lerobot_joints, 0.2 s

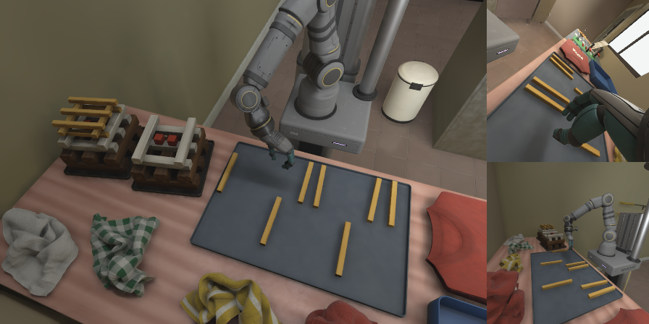R joints 49 10 25 118 36 65 -118, 385 -43 103, 0 -1 -100, 26 96 -1, 25, tips 13 20 104, 18 58 105, 3 58 105. Torso joints 536. Base. Camera 904 56 790, -56 -23 -80, -34 94 -3
{"j1.pos": 49.4, "j2.pos": 9.6, "j3.pos": 25.2, "j4.pos": 118.0, "j5.pos": 36.0, "j6.pos": 64.7, "j7.pos": -118.1, "grip.pos": 31, "thumb_x.pos": 12.8, "thumb_y.pos": 20.4, "thumb_z.pos": 104.4, "index_x.pos": 17.5, "index_y.pos": 58.2, "index_z.pos": 105.4, "middle_x.pos": 3.5, "middle_y.pos": 58.2, "middle_z.pos": 105.3, "t1.pos": 536.0, "forward.pos": 0.0, "left.pos": 0.0, "turn_left.pos": 0.0}

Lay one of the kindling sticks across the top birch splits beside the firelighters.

{"j1.pos": 43.6, "j2.pos": 11.4, "j3.pos": 29.8, "j4.pos": 122.4, "j5.pos": 35.8, "j6.pos": 60.0, "j7.pos": -121.5, "grip.pos": 32, "thumb_x.pos": 13.1, "thumb_y.pos": 19.8, "thumb_z.pos": 104.9, "index_x.pos": 18.2, "index_y.pos": 58.8, "index_z.pos": 105.5, "middle_x.pos": 3.5, "middle_y.pos": 58.2, "middle_z.pos": 105.4, "t1.pos": 536.0, "forward.pos": -0.1, "left.pos": -0.1, "turn_left.pos": 0.0}
